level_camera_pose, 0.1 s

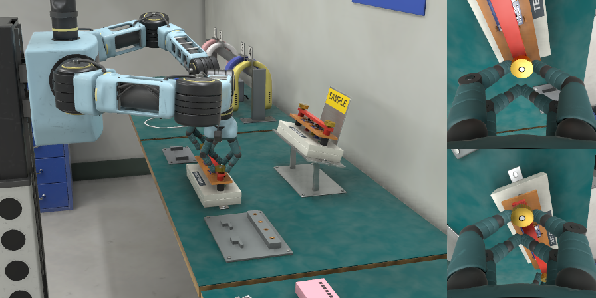R -7 538 1502, 1 100 10, -100 0 8, 21, tips 18 -17 130, 19 20 131, -19 4 126, -19 -6 126. L -54 538 1687, 0 99 10, -100 -1 6, 21, tips 20 19 130, 19 -18 131, -19 -5 126, -19 5 126. Base. Camera 1436, 0 31 95, 100 0 0
R498634626501600510400500508021t500500500i500500500m500500500r500500500 L486634672500599510400499506021t500500500i500500500m500500500r500500500 B500500500

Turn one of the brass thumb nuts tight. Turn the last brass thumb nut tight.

R499634625503600509405500530006t501531483i499456469m500473478r500529479 L487634672501600510401499513006t499468482i500544469m500528479r500472479
